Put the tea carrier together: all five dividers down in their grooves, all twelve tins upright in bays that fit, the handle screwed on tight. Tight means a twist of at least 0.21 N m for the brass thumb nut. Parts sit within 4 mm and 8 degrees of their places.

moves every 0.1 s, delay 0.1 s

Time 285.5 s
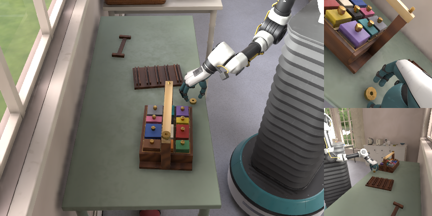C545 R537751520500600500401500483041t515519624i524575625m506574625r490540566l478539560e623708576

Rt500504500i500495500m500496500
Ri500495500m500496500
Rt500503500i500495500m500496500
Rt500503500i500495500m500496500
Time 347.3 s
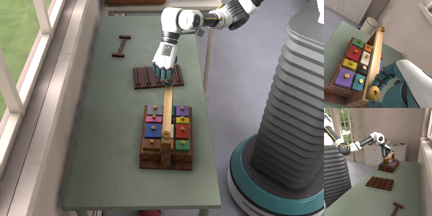C545 R511714503500600500471500404025t515524624i523564625m507563626r490540566l479539559e578687571

R502500501500515500500t502517496i499493498m499491497r500500497l500500498
R502500501500522500500t502526493i498489496m499487495l501500497
R501500500500525500500t502519495i498491497m500489496r500500497
R501500500500527500500t504520494i498489496m499487495r500500497l501501498
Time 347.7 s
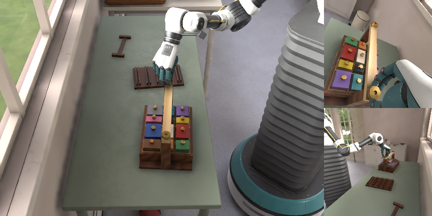C545 R511714503500600500459500409022t514527624i524563625m506563625r490540565l478540558e581689571

R501500500500527501500t505523493i498488496m499486494r500500497l501500498
R501500500500528501500t506526491i498487495m499484493l500500498
R501500500500528500500t507527490r500500497l500500498
R501500500501528500500l500500498
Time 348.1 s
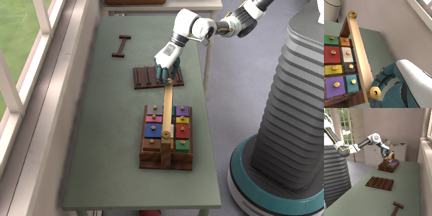C545 R511714503500600500426500433020t512527624i523562625m506563626r490540561l479540555e587694567

R501500501501526500500m499483492r500501497l500501498
R501500501501517501500
R501500502500508501500
R501500502t510527491i498490497m497482492r500501499l500501498
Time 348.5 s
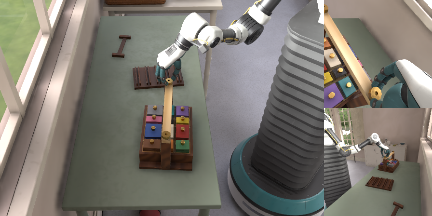C545 R511714502500600500408500460019t511528624i524560624m508563626r490541558l479541553e592696559

hold
hold
R501500501501499500500t506514496i499495498m500490496l500500501
R501500501501498500500t499500500i500500499m502500500r500499500
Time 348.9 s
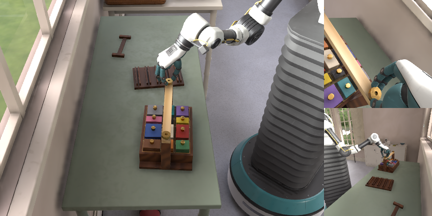C545 R511714502499600499408499462019t511528624i524560625m506563626r490542557l478542551e592697559

R501500501500492500500t499498500i500502500m501502500
R501500501500487500500t500496500i500504500m501504500
R501501501500483500500t501495500i500507500m500507499r500500502l501499502
R501501500500483500500t504501500i499502500m499494499r500500509l501498508
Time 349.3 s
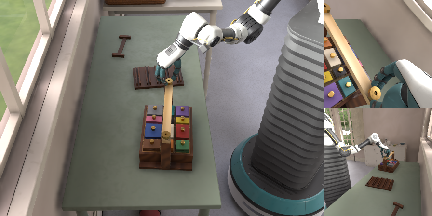C545 R511714503499600500411499454025t511525624i525563625m508566626r490541557l478542552e591696561

R502500500500489500500t504501501i499502501m498494500l501498507
Ri499502501m499494500
R502500499500500500500t501501500i500501500
R502500500500501500500t501510498i500496499m500495498r500500499l500500499
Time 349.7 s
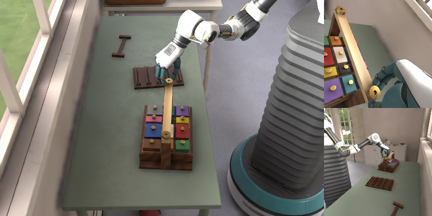C545 R511714503500600500420500441027t515524625i524567626m506564626r490541565l479539559e589695565

R502500500500502500500t501514496i499493498m499493496r500500497l500500497
R501500500500503500500t501513497
R501500499500508500500t501513497i499495499m500490496r500500497l501500497
R501500500500514500500t501516496i500494499m500489496r500500497l501501498
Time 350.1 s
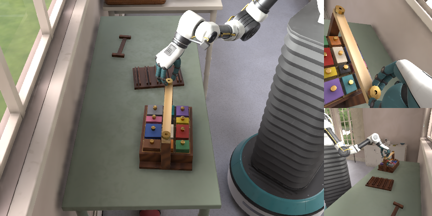C545 R511714503500600500418500443022t515527624i523564624m506564625r490541563l479539557e589695564

R501500500500520500500t502519495i499493499m500488496l501501498
R501500500500523500500t503522493i499492498m499487495r500500497l500500498
R501500500500524500500t505524492i498491497m499485494l500500498
R501500500500523501500t507527490i498491496m499484492r499501497l500500498
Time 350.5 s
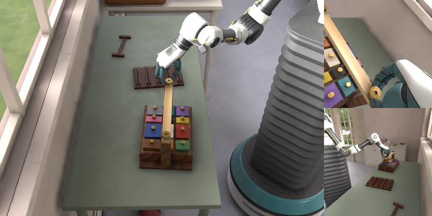C545 R511714503500600500407500463021t512528624i524562625m507564626r491541560l479540554e592696558

R501500500500516501500t509526491m499484493l500501498
Rt510527491i498490497
Rt511526491m499486494r500501498l500501499
hold
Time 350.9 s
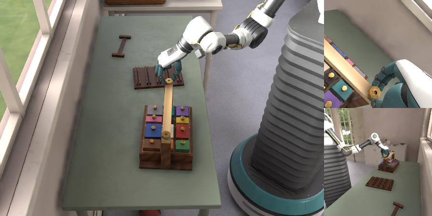C545 R511714503499600500401499484019t510529624i523563624m506561625r490541557l479541552e594697553

hold
Rt506514496i499495498m499493497
Rt499500500i500500499m499500500r500500501
Rt500498500i500502500m500502500
Rt500496500i500504500m500504500
Rt503494500i500508501m501509500r500499502l500499501
Rt505495501i500506501m500510500l501497503
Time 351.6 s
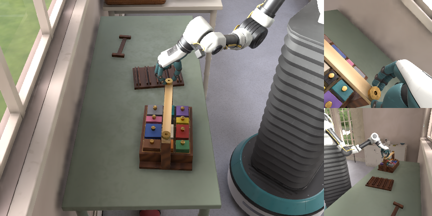C545 R511714503499600500401499484024t509526624i524565624m506564625r490542557l478541551e594697553

Rt504498501m500505500r500499506l500498505
Rt503500500l500500504
Rr500500503l500500503
Rr500500502
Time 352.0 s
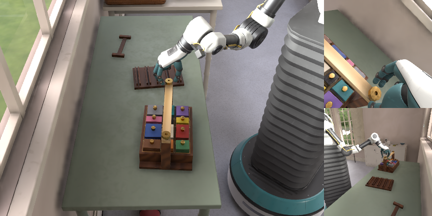C545 R511714503500600500401499484035t514522625i524571625m506572625r490540562l478539556e594697553

Rr500500502l500500502
Rl501500502
R503495501t501495500i500505500m500505500r500500502
R506487502
R515477504l500500501
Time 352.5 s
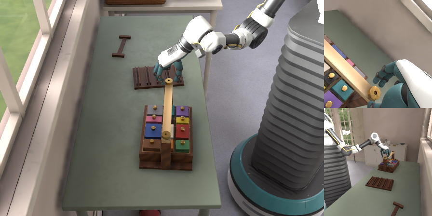C545 R511713503500600500401499484039t515520624i524573626m506574625r490540565l479539559e594697553

R530470507
R542466509
R548464511
R544468510501500499500
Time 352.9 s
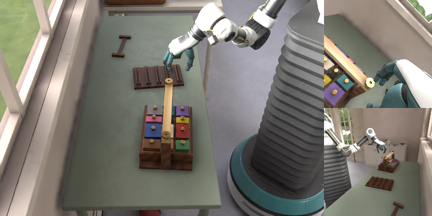C545 R523701506499600499401499484044t515517624i524576626m506576625r490540566l479539560e597698553

R536474509
R524483505
R512492502
hold
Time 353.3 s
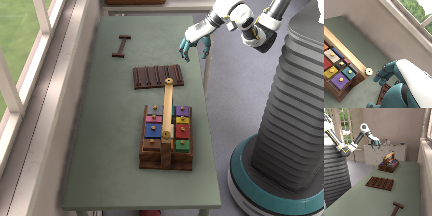C545 R535692509499600500401499484044t515517624i524576626m506576625r490540566l479539560e603700550

hold
hold
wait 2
R502501499
hold
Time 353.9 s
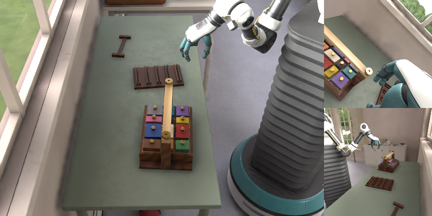C545 R535691509500600500401500484044t515517624i524576626m506576625r490540566l479539560e603700549

R502501499
hold
R502501500
hold
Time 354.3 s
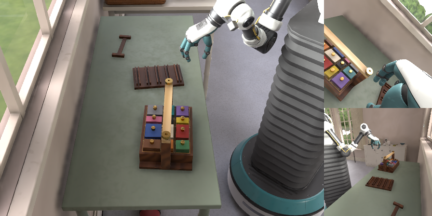C545 R535692509500600500401500484044t515517624i524576626m506576625r490540566l479539560e603700548

hold
hold
hold
hold
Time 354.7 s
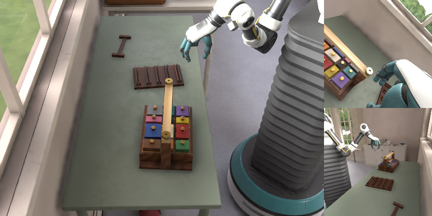C545 R535692509500600500401500484044t515517624i524576626m506576625r490540566l479539560e604700549

done
